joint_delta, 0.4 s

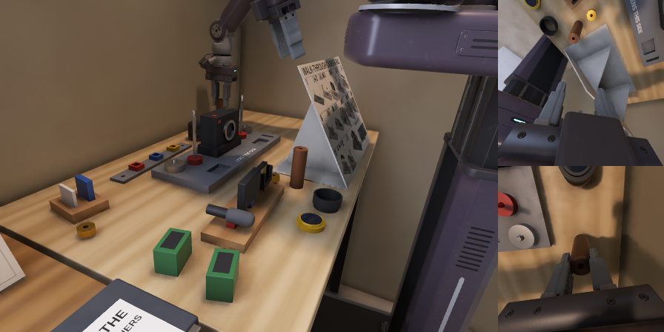R joints 5 61 30 49 0 39 85, 559 -230 100, 1 0 -100, 100 0 1, 29. L joints -17 13 22 123 29 41 33, 259 52 294, -35 -23 -91, 65 -76 -6, 48. Torso joints 827. Base. Camera 86 725 331, 32 -86 -40, -93 -37 5

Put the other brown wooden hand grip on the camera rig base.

R468240670589501505553471 L542616605495663402139500 B500500500
